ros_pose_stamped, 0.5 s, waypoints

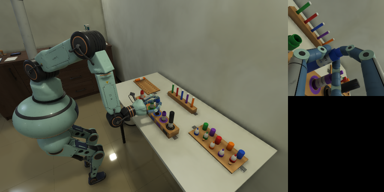R 466 -364 141, 100 -1 4, -3 -87 50, 19, tips 0 -19 146, 12 7 145, -17 10 146. Base. Camera 103 -866 609, 40 71 -58, 87 -50 -2
pose: {position: {x: 0.4655, y: -0.3641, z: 0.1411}, orientation: {x: 0.670, y: 0.175, z: 0.696, w: 0.190}}
gripper: {position: 0.0193}
thumb: {thumb_x: 0.0000, thumb_y: -0.0194, thumb_z: 0.1464}
index: {index_x: 0.0117, index_y: 0.0072, index_z: 0.1447}
middle: {middle_x: -0.0170, middle_y: 0.0101, middle_z: 0.1464}
base: {forward: 0.0000, left: 0.0000, turn_left: 0.000}

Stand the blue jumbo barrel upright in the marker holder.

pose: {position: {x: 0.4662, y: -0.3629, z: 0.1269}, orientation: {x: 0.672, y: 0.178, z: 0.693, w: 0.192}}
gripper: {position: 0.0043}
thumb: {thumb_x: 0.0000, thumb_y: -0.0074, thumb_z: 0.1404}
index: {index_x: 0.0077, index_y: 0.0042, index_z: 0.1427}
middle: {middle_x: -0.0049, middle_y: -0.0028, middle_z: 0.1385}
base: {forward: 0.0001, left: -0.0001, turn_left: 0.000}
